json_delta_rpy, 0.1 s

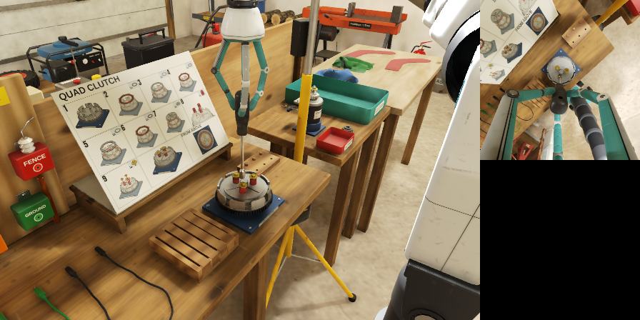R 446 -159 282, -2 1 -100, -98 -21 1, 26, tips 0 -18 198, 10 14 198, -23 6 199. Base. Camera 59 414 591, 48 -69 -54, -82 -57 0

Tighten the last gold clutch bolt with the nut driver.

{"arm": {"position": {"x": 2.3, "y": -2.6, "z": -0.3}, "rotation": {"roll": -0.1, "pitch": -0.1, "yaw": 11.3}, "grip": 0.17}}
